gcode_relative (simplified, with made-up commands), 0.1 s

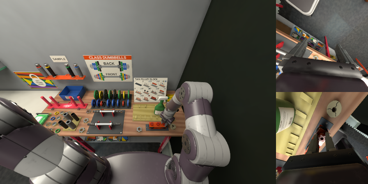R 378 -217 826, 0 0 -100, -75 -66 0, 24. L 166 402 903, 0 -1 -100, -42 91 0, 94. Base. Camera 23 0 1535, 71 0 -70, 0 -100 0

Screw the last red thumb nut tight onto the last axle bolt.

T1 G91 G1 X-0.3 Y-0.8 Z-0.7 A0.0 B0.0 C-3.0 S0.3
